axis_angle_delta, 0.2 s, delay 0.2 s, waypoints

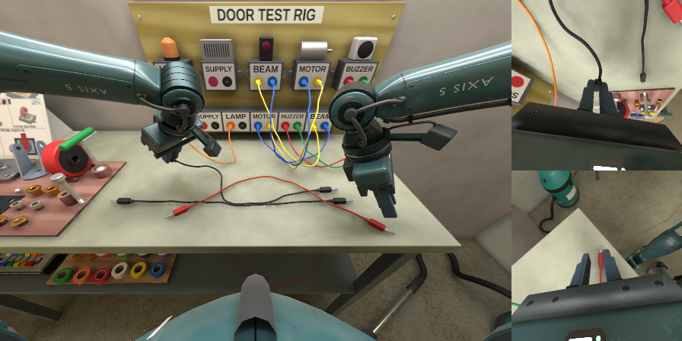R 327 -256 68, -27 -51 -81, -88 48 -1, 24. L 469 212 85, 32 47 -82, -82 57 1, 11. Base. Head 0 40. Camera 114 0 334, 77 0 -64, 0 -100 0

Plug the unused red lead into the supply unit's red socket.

right position: 0.0 0.1 -0.3; rotation: 0.79 -0.09 0.61 0.2
left position: 3.0 -5.0 1.3; rotation: -0.02 -0.01 -1.00 17.3; gripper: 0.1
base: 0.0 0.0 0.0
head: -0.1 0.0
